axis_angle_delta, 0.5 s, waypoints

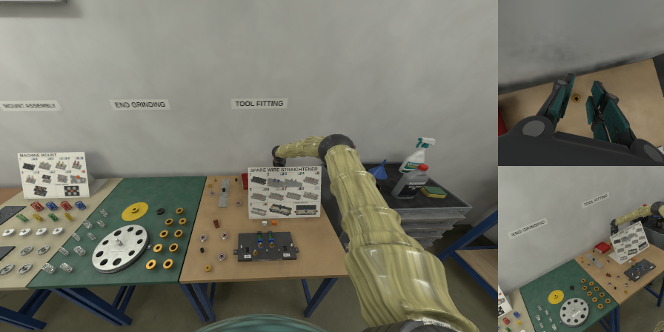R 1013 -541 948, 30 -30 -91, -71 -71 0, 31. Base. Head -17 36. Camera 134 -27 1698, 78 -24 -58, -29 -96 0

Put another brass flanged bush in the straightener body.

position: -0.1 0.0 -3.3; rotation: -0.19 -0.98 0.01 0.5
base: 0.0 0.0 0.0
head: 0.1 0.0
